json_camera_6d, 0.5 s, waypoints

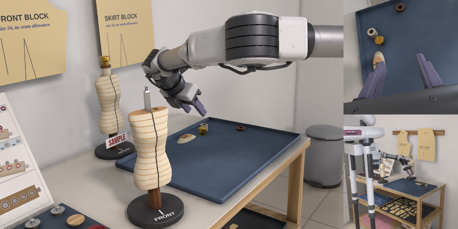R 72 -13 1092, 50 54 68, 73 17 -67, 51. Base. Camera 1213, -5 -95 -30
{"arm": {"position": [0.072, -0.013, 1.092], "rotation": [0.474, -0.826, 0.306, 0.726, 0.171, -0.666], "gripper": 0.051}, "base": [0.000, 0.000, 0.000]}

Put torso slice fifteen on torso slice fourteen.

{"arm": {"position": [0.045, 0.042, 1.195], "rotation": [0.396, -0.868, 0.300, 0.784, 0.149, -0.603], "gripper": 0.051}, "base": [0.000, 0.000, 0.000]}
